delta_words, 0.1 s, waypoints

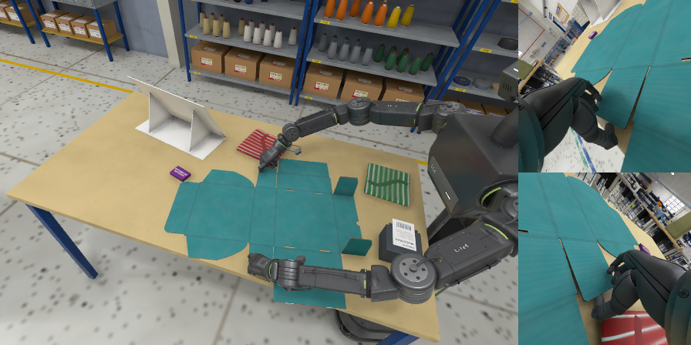R 97 900 883, -7 100 -4, -84 -8 -54, 29, tips 11 11 91, 13 68 91, 5 37 62, -8 34 56, -18 33 50. L 61 899 416, -6 100 6, 75 8 -66, 28, tips 11 -11 91, 13 -68 91, 5 -37 62, -8 -34 56, -18 -33 50. Base. Camera 906, 5 72 69, 100 -7 0

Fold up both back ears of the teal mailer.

R left 1 up 22 near 7 tipaway 0 close 2t507501499i500500500m500500501r500500500l500500500 L up 21 away 8 tipaway 1 close 2t506499499i499499500m500501501r500500500l500500501 B500500500
